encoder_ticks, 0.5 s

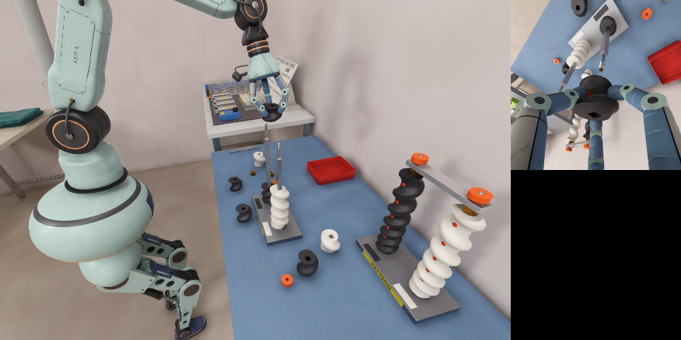R joints 20 13 93 -15 60 -13, 454 -235 384, 2 -29 -96, 100 0 2, 34, tips 0 -22 146, 22 13 146, -23 14 146. Torso joints 269. Base. Camera 78 -774 619, 41 72 -56, 84 -53 -7
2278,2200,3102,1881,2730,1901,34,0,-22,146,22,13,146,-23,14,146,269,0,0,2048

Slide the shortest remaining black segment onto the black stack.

2214,2163,3213,1752,2644,2040,19,0,-15,143,9,8,141,-9,9,141,269,0,0,2048
